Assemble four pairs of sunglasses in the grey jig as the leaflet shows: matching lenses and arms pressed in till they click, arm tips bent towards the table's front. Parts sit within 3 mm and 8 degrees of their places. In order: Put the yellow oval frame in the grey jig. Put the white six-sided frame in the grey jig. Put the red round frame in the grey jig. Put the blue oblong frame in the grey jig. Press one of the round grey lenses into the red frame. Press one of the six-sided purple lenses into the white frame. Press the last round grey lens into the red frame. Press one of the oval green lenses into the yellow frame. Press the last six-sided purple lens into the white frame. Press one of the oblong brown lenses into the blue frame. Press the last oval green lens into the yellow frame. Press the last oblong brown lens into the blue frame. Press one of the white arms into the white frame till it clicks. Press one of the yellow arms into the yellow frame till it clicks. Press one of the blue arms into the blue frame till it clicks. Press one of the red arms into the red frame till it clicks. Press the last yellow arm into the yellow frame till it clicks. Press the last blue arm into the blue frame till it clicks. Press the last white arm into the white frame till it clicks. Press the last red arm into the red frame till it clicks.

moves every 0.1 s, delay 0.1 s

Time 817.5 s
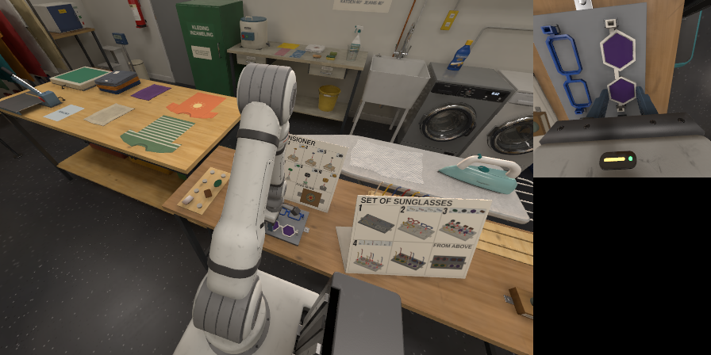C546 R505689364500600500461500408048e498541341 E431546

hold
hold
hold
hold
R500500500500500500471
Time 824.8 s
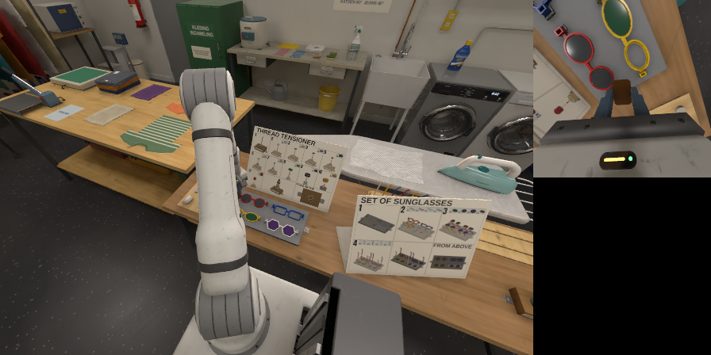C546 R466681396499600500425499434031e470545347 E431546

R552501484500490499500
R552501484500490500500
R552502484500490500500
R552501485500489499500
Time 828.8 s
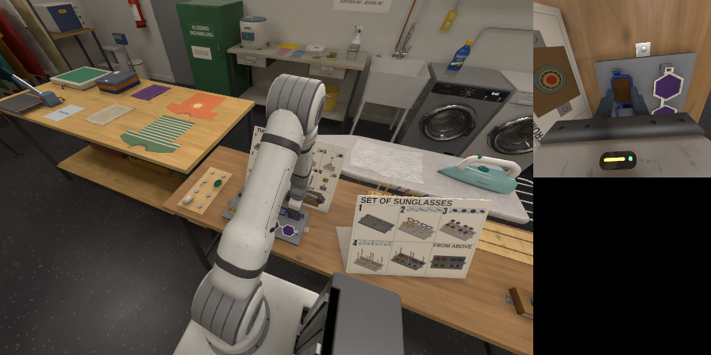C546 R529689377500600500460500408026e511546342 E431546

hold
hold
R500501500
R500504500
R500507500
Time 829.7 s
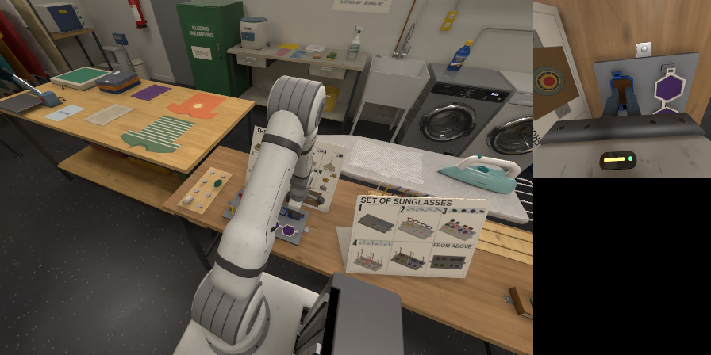C546 R529691377500600501460501408013e512548343 E431546

R500513500
hold
hold
R499502500499500500531
R498490501499501500500
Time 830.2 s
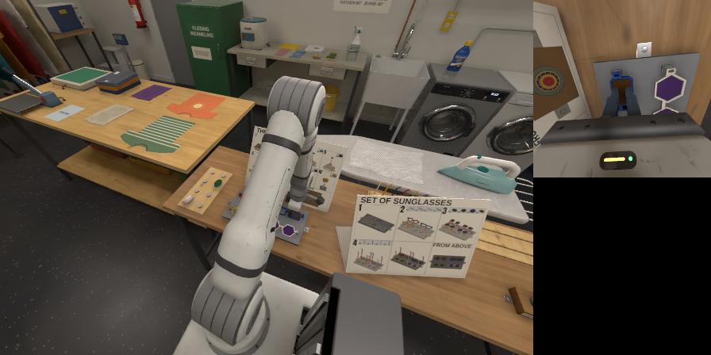C546 R529691377500600501460501408013e512548343 E431546

R488478506499508500500
R476471511500516500500
R464479518500520500500
R457491523500521501500
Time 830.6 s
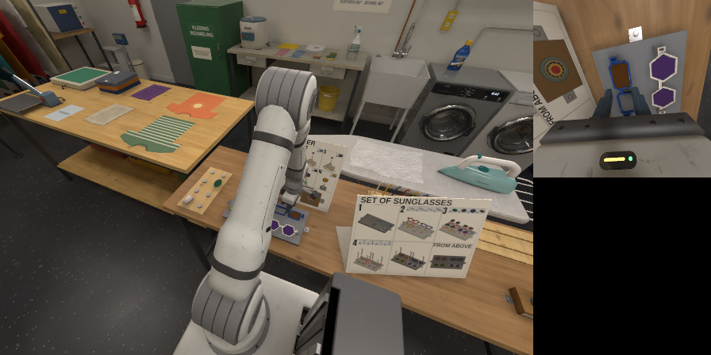C546 R522682380501600500447500415039e507542340 E431546

R454498524500520501500
R453500523500520500500
R453500524500521500500
R453500524500521500500
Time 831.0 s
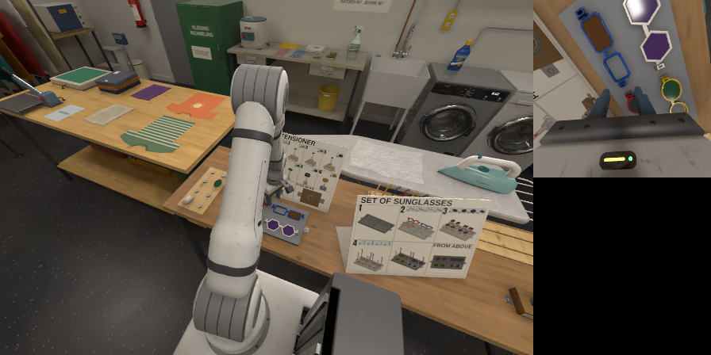C546 R503681390501600500425501434044e495542343 E431546

R454500523500520501500
R454500524500520501500
R454500524500521500500
R453501524500521500500
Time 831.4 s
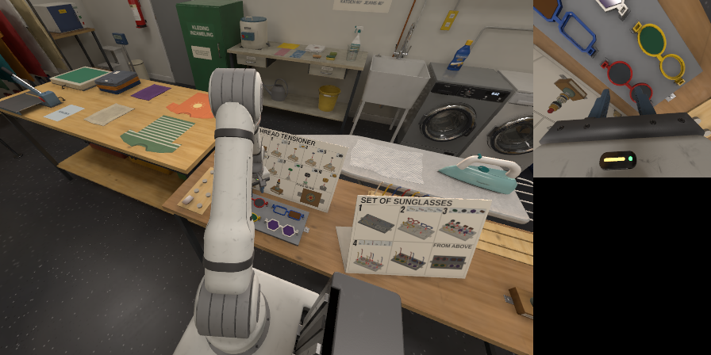C546 R484681400500600500409500459044e483545348 E431546

R453501524500520500500
R454500524501520501500
R454500524501521501500
R454500523500521500500
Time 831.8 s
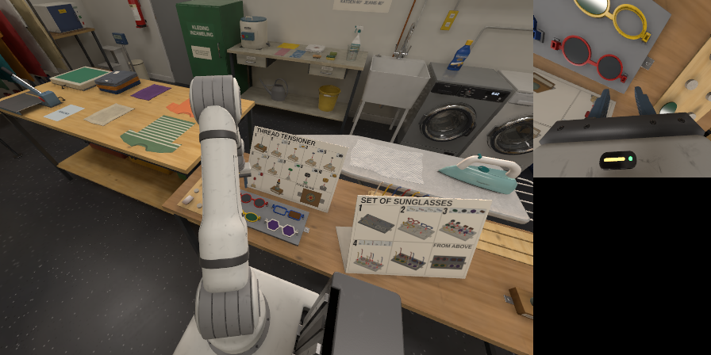C546 R465681410500600500401500488044e472550352 E431546

R454501524500520500500
R455501523500520500500
R459501521501520501500
R465502518501519501500
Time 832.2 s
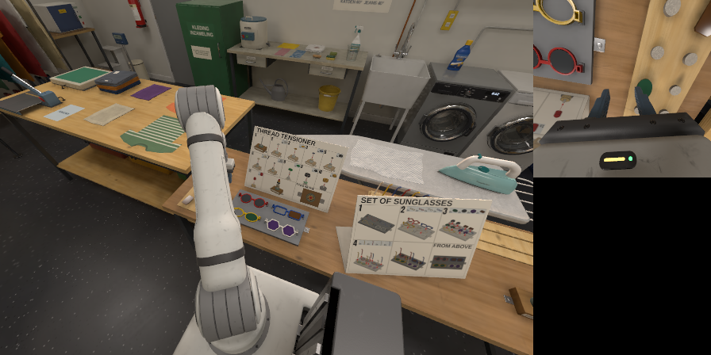C546 R446681420501600500402501517044e461556355 E431546

R476506513500513501500
R486510507500506500500
R495508503
hold
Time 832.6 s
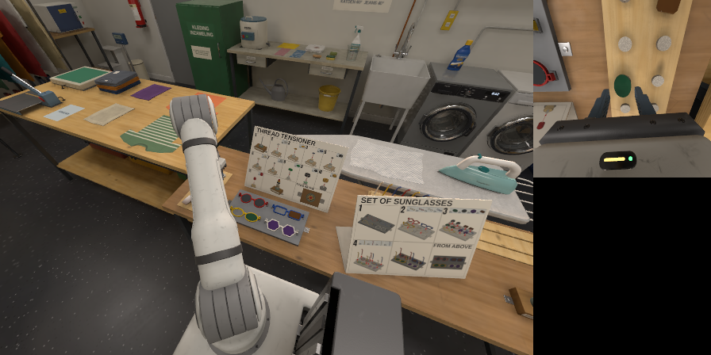C546 R437684424500600500405500533044e455563358 E431546

hold
hold
R500508500500501500500
R501515500
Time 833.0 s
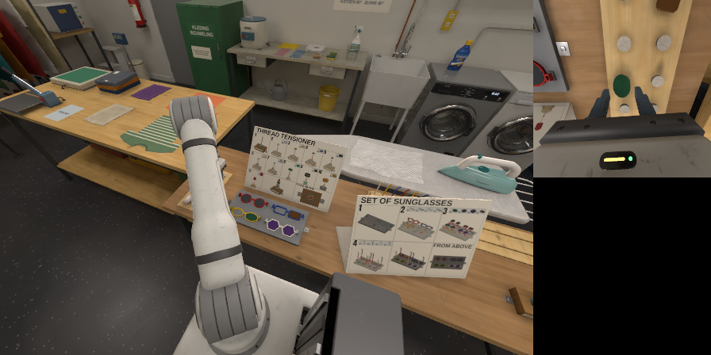C546 R436684425500600500405500533044e455563359 E431546

R501517499500501500500
R501513500
R500508499
hold
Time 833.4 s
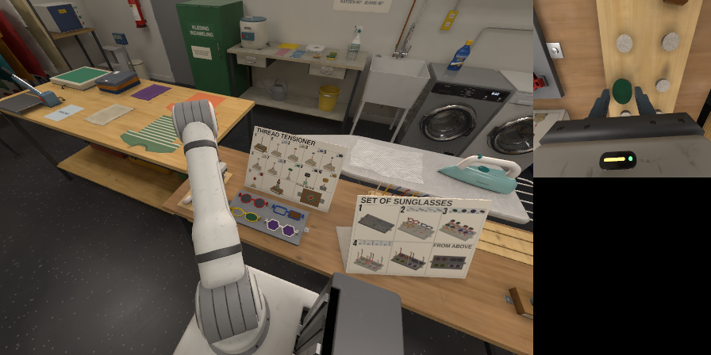C546 R437691425500600500406500534044e455567361 E431546

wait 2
R500500500500500500460
R500500500500500500460
R500500500500500500460
R500499500500500500460
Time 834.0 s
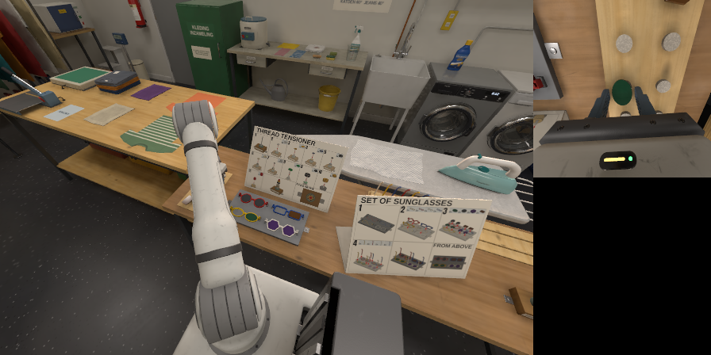C546 R437691424500600500406500534041e455567361 E431546

hold
hold
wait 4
R500496500
R501491499500498500500
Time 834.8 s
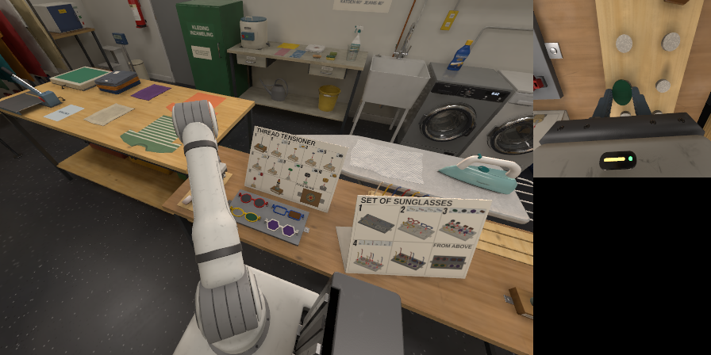C546 R437691424500600500406500534034e455567361 E431546

R505483493500488500500
R510478485500477500500
R516482477500472500500
R521490470499471500500
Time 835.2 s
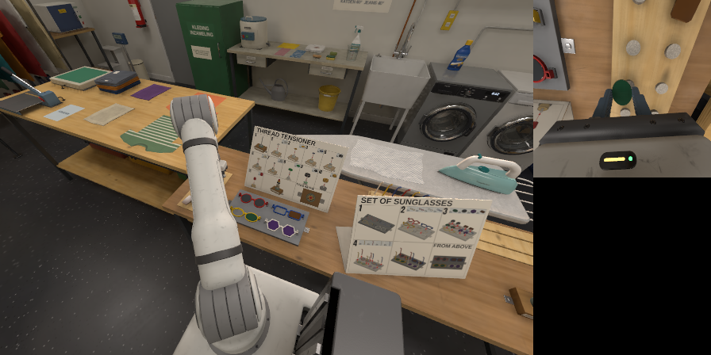C546 R439685421500600501402500518034e456561357 E431546

R522497468499470500500
R522499467500470500500
R522500467500470500500
R523500467500470500500
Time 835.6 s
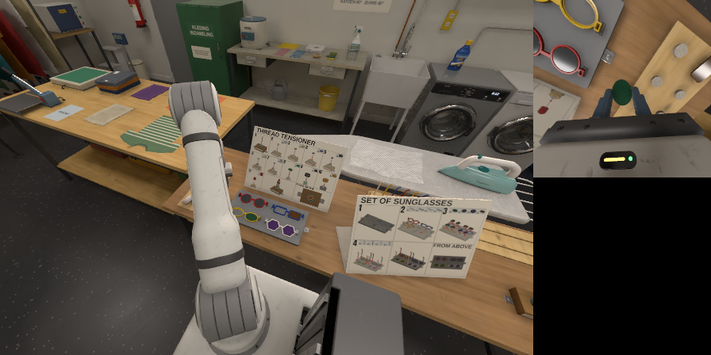C546 R447683409500600500403500475034e461552352 E431546

R522500467499470500500
R522500467500470500500
R522501468500470500500
R521501470500470500500
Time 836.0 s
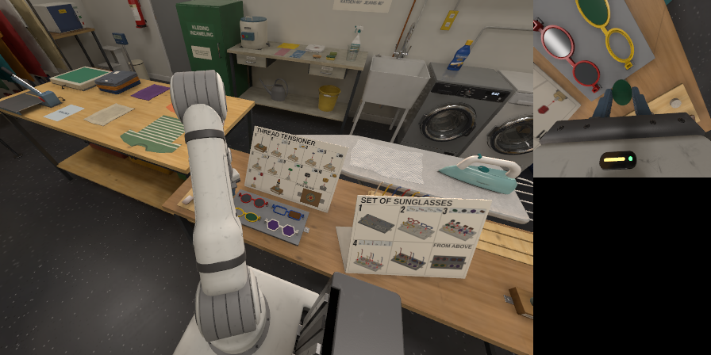C546 R456683395500600500422500437034e466545347 E431546

R518501473500471499500
R515502477500472499500
R511506484499482500500
R507509490499493500500
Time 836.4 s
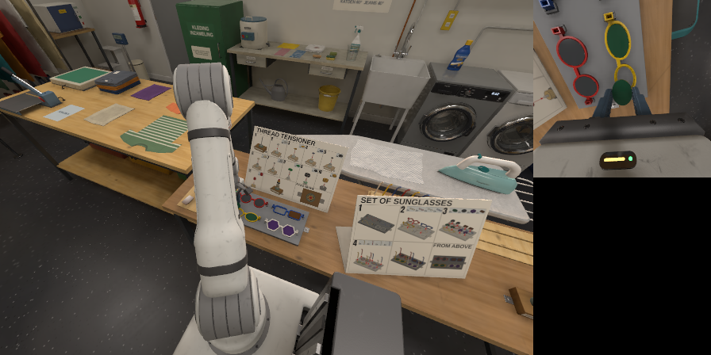C546 R464683384500600501455501411034e469541343 E431546

R503508496
R501503498
hold
hold
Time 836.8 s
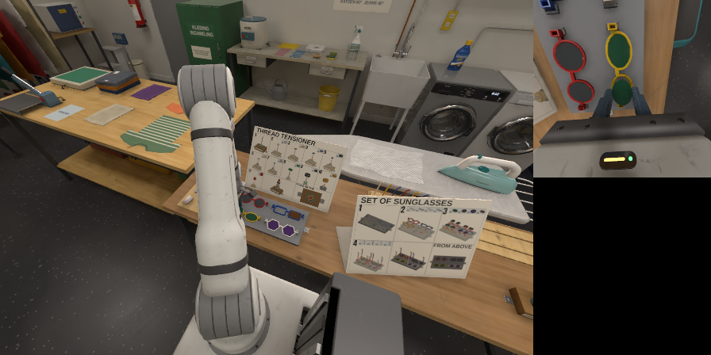C546 R466686381500600500461500408034e470542345 E431546

R500505500
R499509500500501500500
R500510500
R500507500
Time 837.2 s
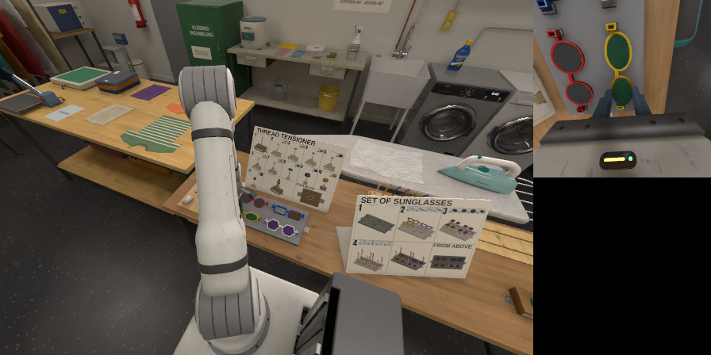C546 R466688381500600500460500408034e470544346 E431546

R500505500
R500504500
hold
hold
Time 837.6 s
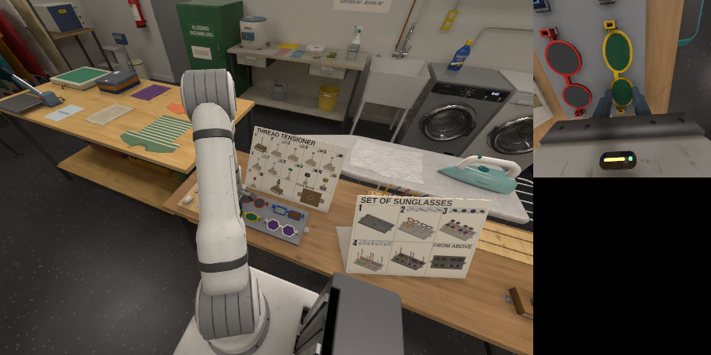C546 R466690381500600500460500408034e470545348 E431546

R500500500500500500510
R500499500500500500507
R499496500
R499494500
R499495500
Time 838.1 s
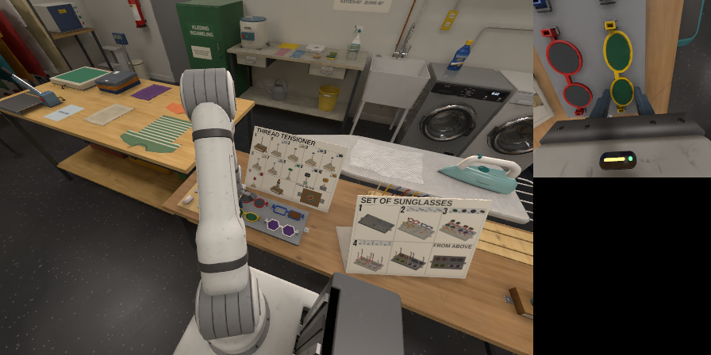C546 R466690381500600500460500408041e470545347 E431546

hold
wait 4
R500500500500500500471
hold
hold
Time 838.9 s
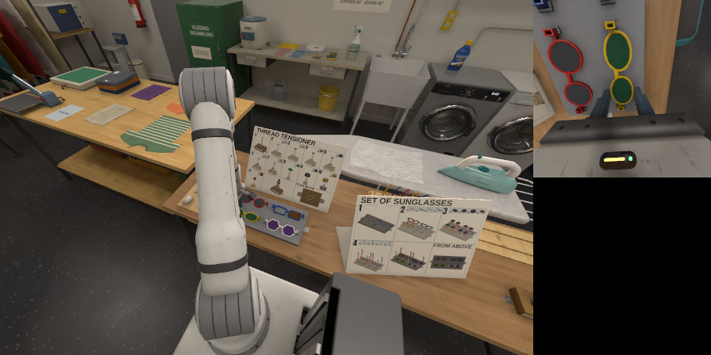C546 R466689381500600500460500408041e470544346 E431546

hold
hold
hold
hold
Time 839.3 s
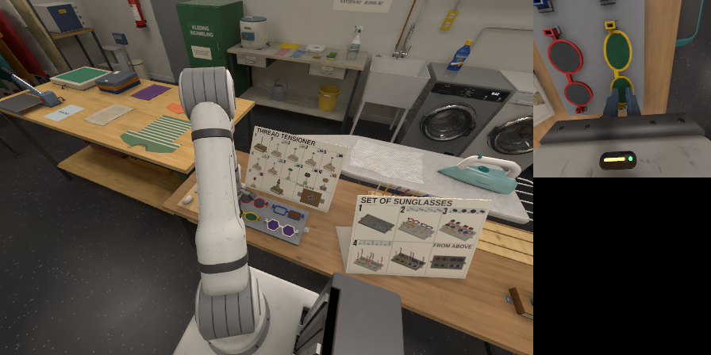C546 R466689381500600500460500408012e470544346 E431546

hold
R500501500
R500504500
R500507500
R500509500
R500509500
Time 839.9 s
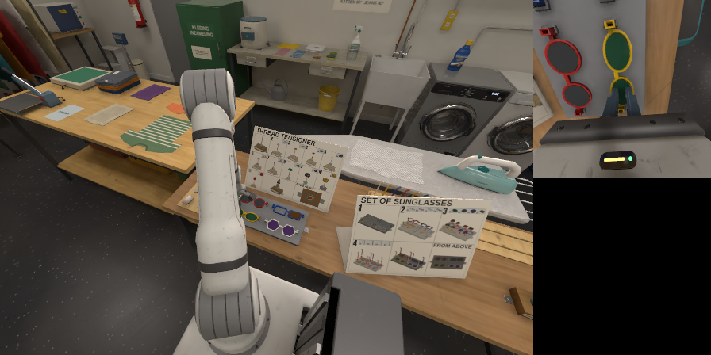C546 R465690381500600500460500408012e470545347 E431546

R500511500
R500513500
hold
hold
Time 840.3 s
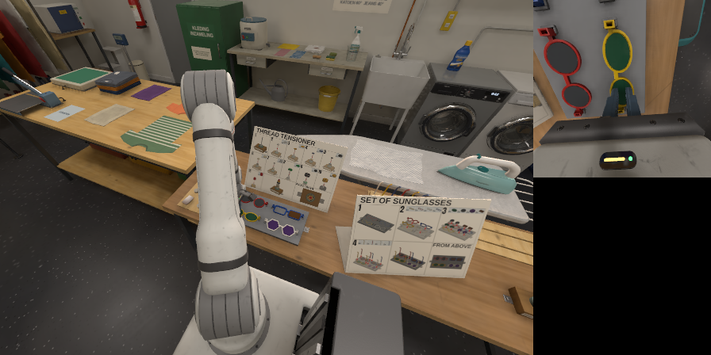C546 R465691382500600501460500408012e469546349 E431546

R500500500500500500528
R499489501500499500500
R493480503500492500500
R486478503500485500500
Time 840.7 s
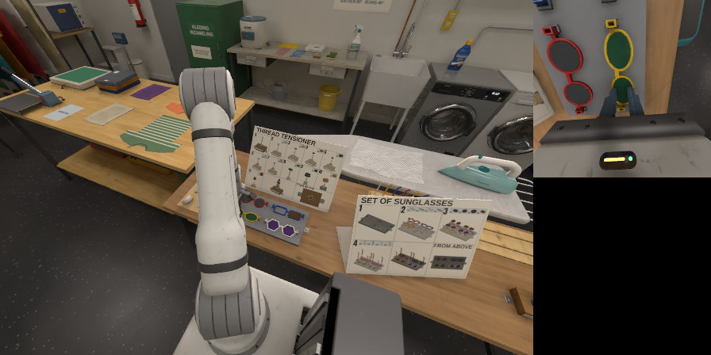C546 R465688381500600500461500408024e470544346 E431546

R477485506500481500500
R472492509500481500500
R470496509500481500500
R470498508500481500500
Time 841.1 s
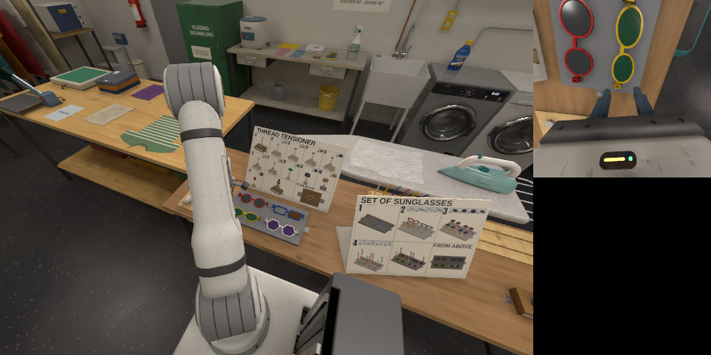C546 R455683384500600500487500401040e465541342 E431546

R469499508500480500500
R469499509500480500500
R469499509500481501500
R470499509500481501500
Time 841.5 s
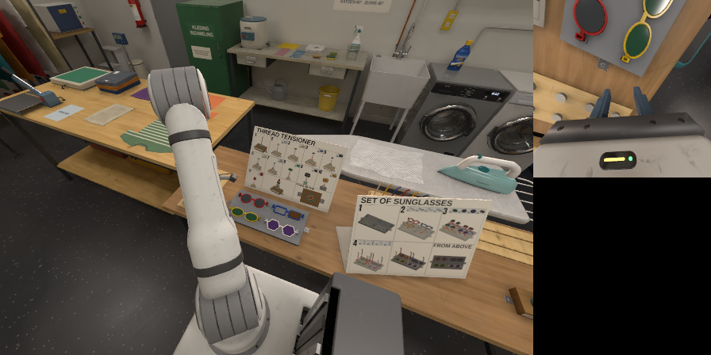C546 R443682388501600500515500401040e458543343 E431546

R470500509500481500500
R469500509500481500500
R469500508500481500500
R469499508500481501500
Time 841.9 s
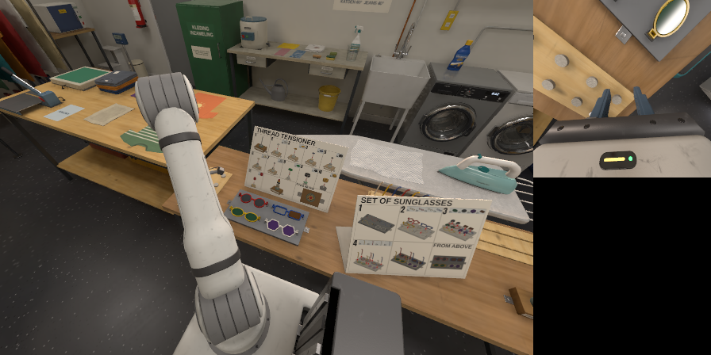C546 R430682391500600500542500409040e451546343 E431546

R470499508500481501500
R470500509500481500500
R471500508500481500500
R473500507500481500500
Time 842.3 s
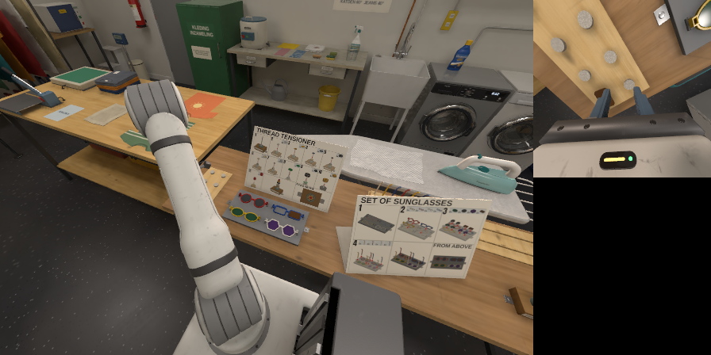C546 R417682395501600500565500424040e444550344 E431546

R477500507500481501500
R480501506500482501500
R485505504500488500500
R490509503
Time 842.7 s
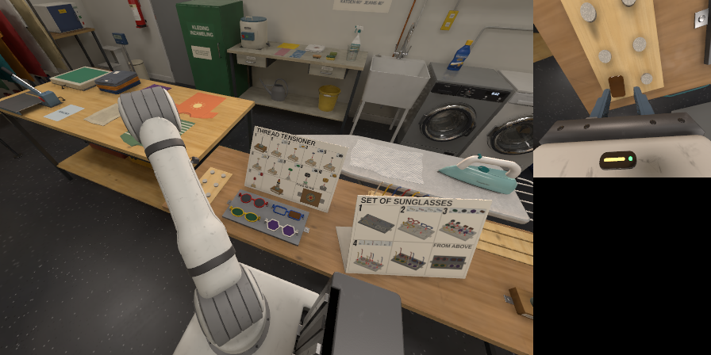C546 R408682397500600500583500444040e439553344 E431546

R495507501
hold
hold
hold
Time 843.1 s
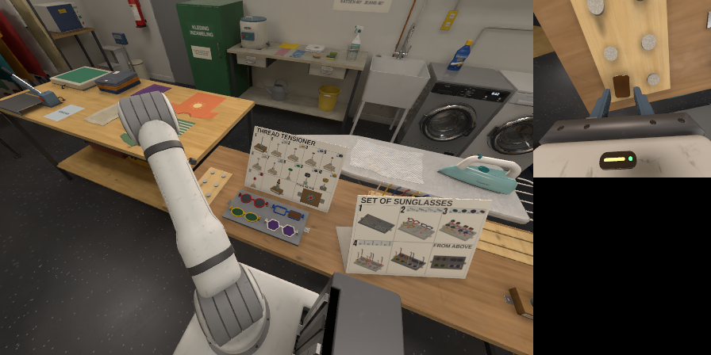C546 R406684398501600500584499445040e437556345 E431546

R500508501
R500516500500499501500
R500518500
R500514500
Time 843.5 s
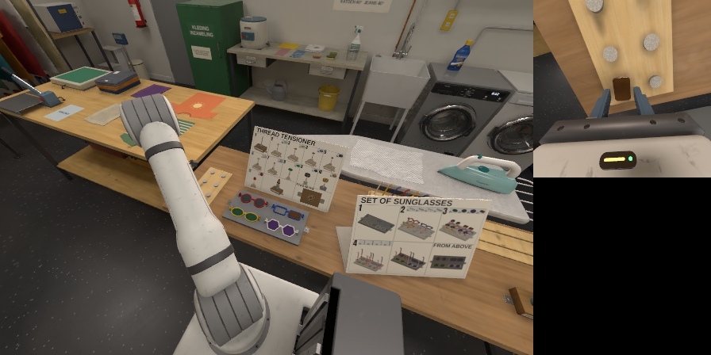C546 R406689398500600500584500446040e437558347 E431546

R500507500
hold
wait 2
R500500500500500500460
hold
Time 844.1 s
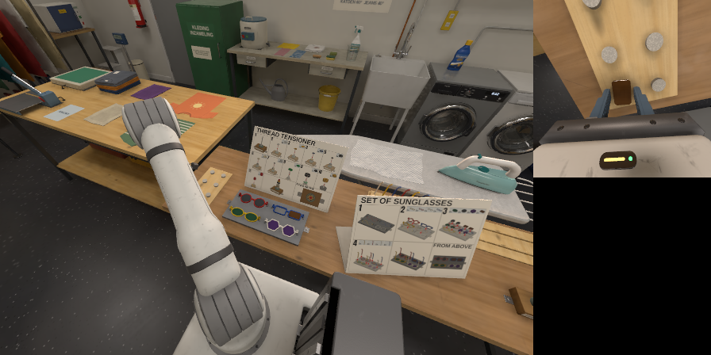C546 R406691398500600500584500446040e436560348 E431546

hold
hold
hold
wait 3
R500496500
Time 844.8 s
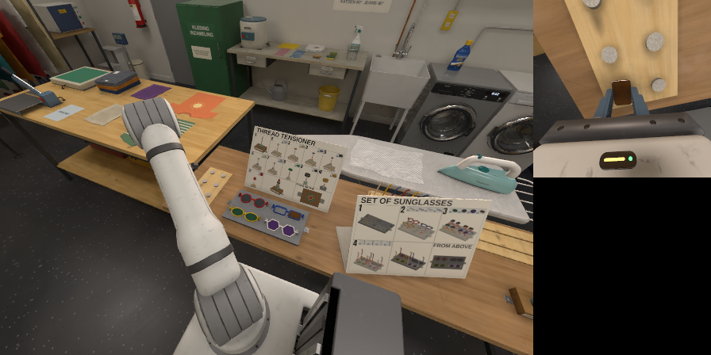C546 R406691398500600500584500446031e436560348 E431546

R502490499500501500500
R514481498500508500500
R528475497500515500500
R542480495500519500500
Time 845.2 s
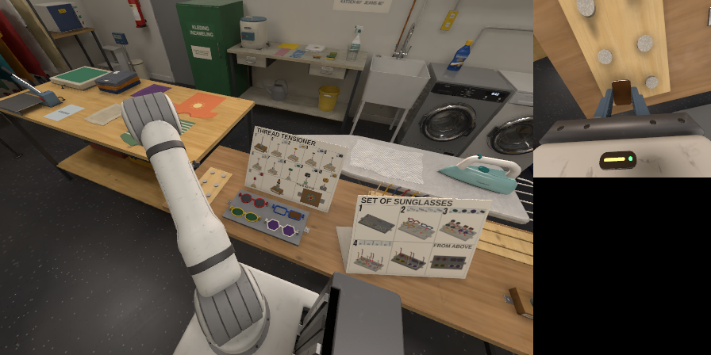C546 R410686397500600500580500440031e438557347 E431546

R550490493500519499500
R554498493500519499500
R555499493500519499500
R555500493499519500500
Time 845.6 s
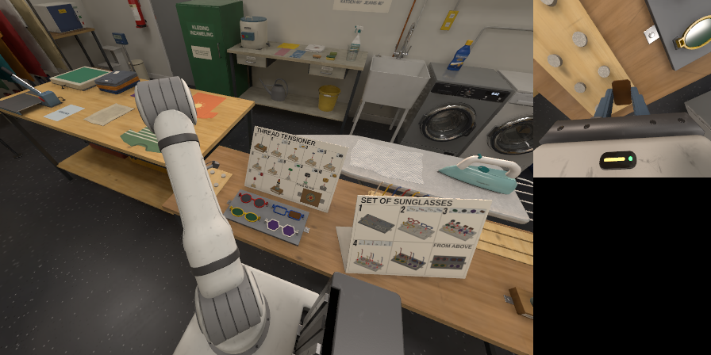C546 R430682395500600500560500420031e449548345 E431546

R554500493499519500500
R554500494500520499500
R554500493500520499500
R554501493500519499500
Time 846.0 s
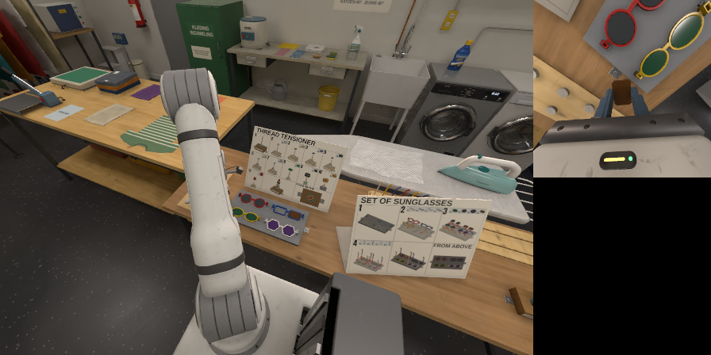C546 R453682392500600500536500407031e462544345 E431546

R554501493500519499500
R554500493500519500500
R554500492500519500500
R554500492500519499500
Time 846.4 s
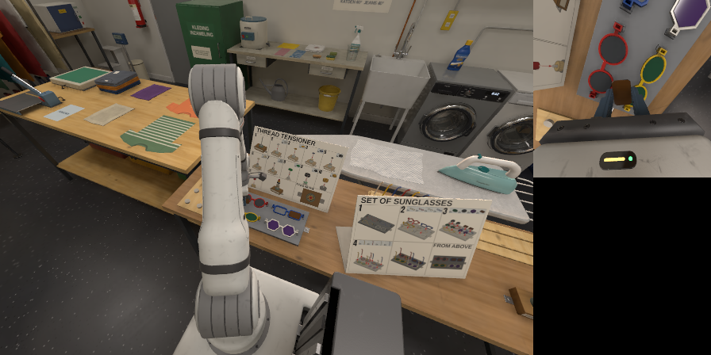C546 R475682389499600500509500400031e475542345 E431546

R554501494500519499500
R553501494500519499500
R553501493500519500500
R548501493500519500500
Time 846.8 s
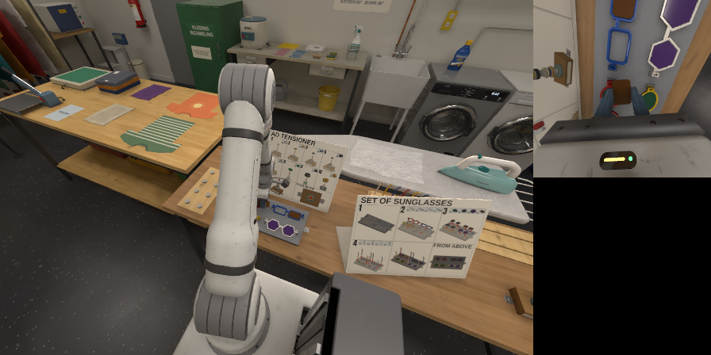C546 R498683386500600500481500402031e489542344 E431546

R540502495500518499500
R526506497499512499500
R514509499
R505507500
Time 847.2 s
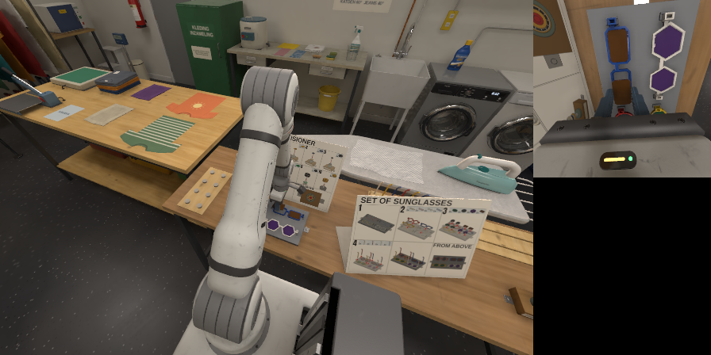C546 R512685384500600500461500408031e499543343 E431546

hold
R500500499
hold
R500500500
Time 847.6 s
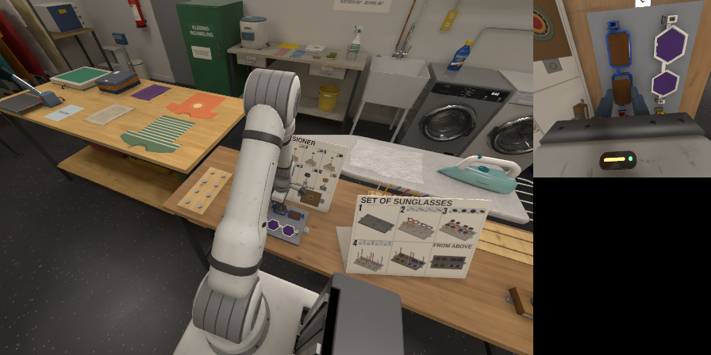C546 R513686384500600500461500408031e500544344 E431546

hold
R499503500
R500508499500501500500
R500511499
R500509500
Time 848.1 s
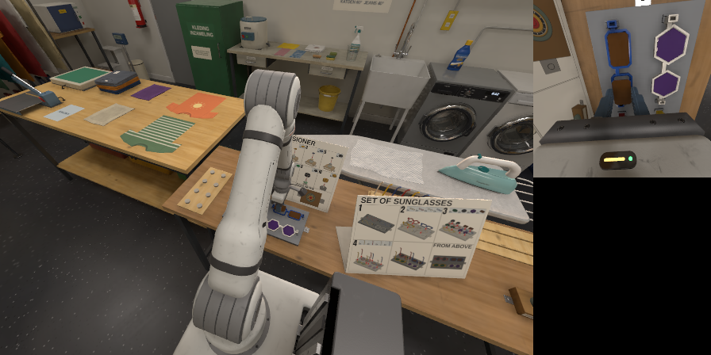C546 R513687384500600500461500408031e501545345 E431546

R500506500
R500504500
R500503500
hold
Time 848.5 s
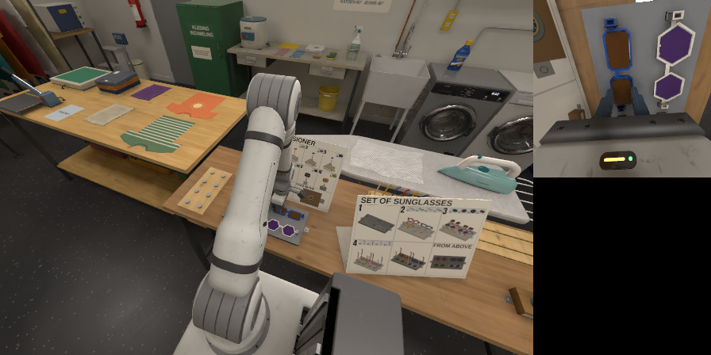C546 R513690384500600500460500408031e501547347 E431546

hold
R500502500500500500510
R500501500500500500506
R500498500
